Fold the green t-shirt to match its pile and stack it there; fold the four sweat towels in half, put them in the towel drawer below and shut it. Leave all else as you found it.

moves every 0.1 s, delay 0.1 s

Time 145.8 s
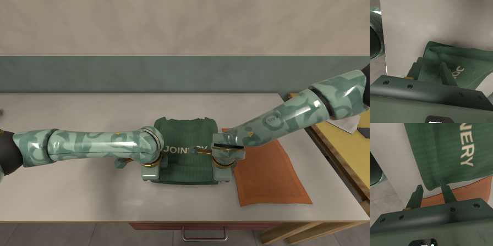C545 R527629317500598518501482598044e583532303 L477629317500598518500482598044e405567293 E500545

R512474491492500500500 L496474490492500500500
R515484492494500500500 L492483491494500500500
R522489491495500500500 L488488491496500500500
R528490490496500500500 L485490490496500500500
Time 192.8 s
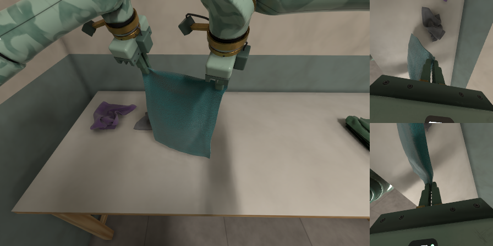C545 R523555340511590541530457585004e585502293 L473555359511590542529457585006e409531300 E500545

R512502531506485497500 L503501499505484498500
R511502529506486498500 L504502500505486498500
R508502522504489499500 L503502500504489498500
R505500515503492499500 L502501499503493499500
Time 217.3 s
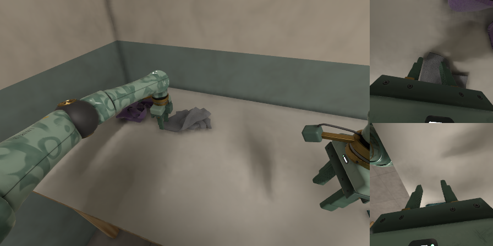C542 R574585286500600500531500595047e627523237 L478624381502600503531497595042e435561319 E518542

L500504499
hold
hold
L500504499
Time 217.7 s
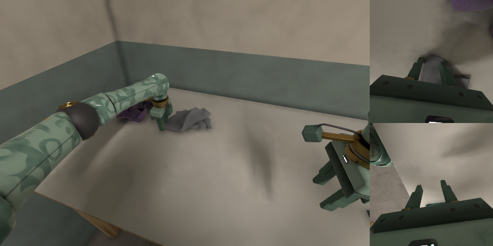C542 R574585286500600500531500595047e627523237 L478625381502600503531496595042e435562319 E518542

L500505499
hold
hold
L499504499499500500497
hold
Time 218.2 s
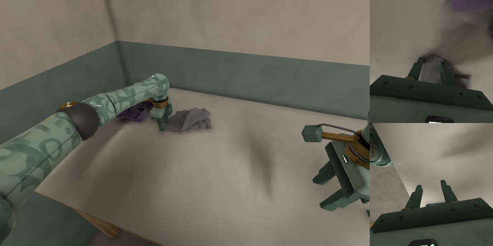C542 R574585286500600500531500595047e627523237 L478626381502600504531496595042e435562319 E518542

hold
L499504499499500501497
hold
L499504498499500501497
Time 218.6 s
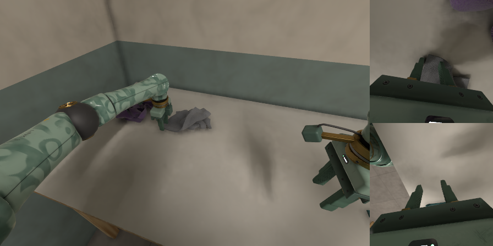C542 R574585286500600500531500595047e627523237 L478626381502600504531495595036e435562319 E518542

hold
L499505498498500500497
hold
L499505498499500501497
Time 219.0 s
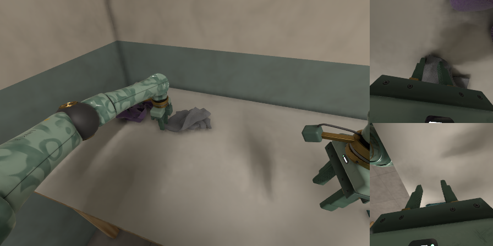C542 R574585286500600500531500595047e627523237 L478626381502600504531496595031e435562319 E518542

hold
L499505498498500500497
L499505498498500500500
L499505498499500501497
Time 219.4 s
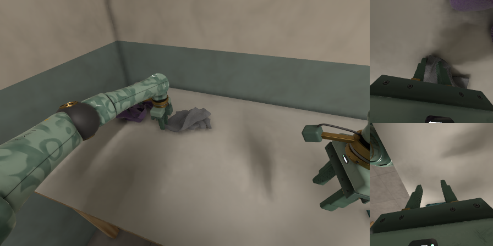C542 R574585286500600500531500595047e627523237 L478626381502600504531496595026e436562319 E518542

hold
L499505497499500501497
hold
L498505498498500500497
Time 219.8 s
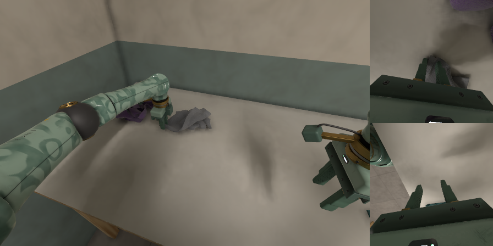C542 R574585286500600500531500595047e627523237 L478625381502600504531495595021e435562319 E518542

hold
L498505498499500501497
L498505498499500501500
L498505498499500501497
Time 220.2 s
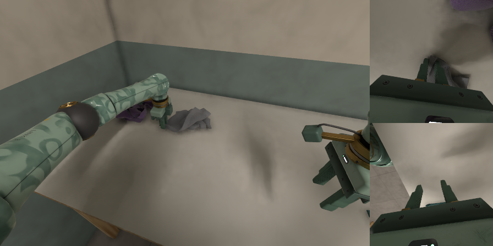C542 R574585286500600500531500595047e627523237 L478625381502600504531495595016e435562319 E518542

hold
L499505498498500500497
hold
L499505498499500501497
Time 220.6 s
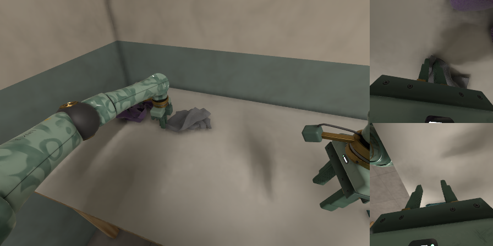C542 R574585286500600500531500595047e627523237 L478625381502600504531496595012e436562319 E518542

hold
L498505498499500501497
hold
hold
